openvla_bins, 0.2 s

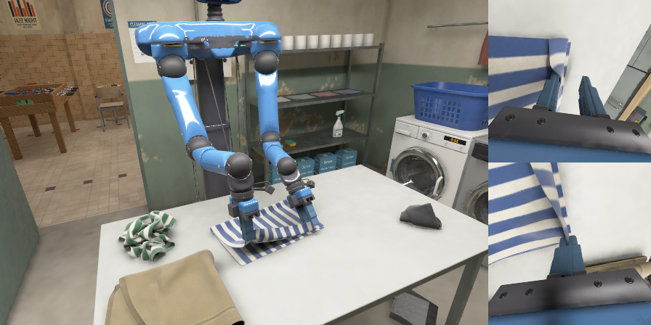R 11 223 866, 12 96 25, 50 16 -85, 2. L 240 218 1014, 36 91 -21, 39 -35 -85, 33. Base. Camera 1476, -3 -92 -39

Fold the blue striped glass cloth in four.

128 128 128 128 128 128 0 136 125 134 128 128 128 80 128 128 128
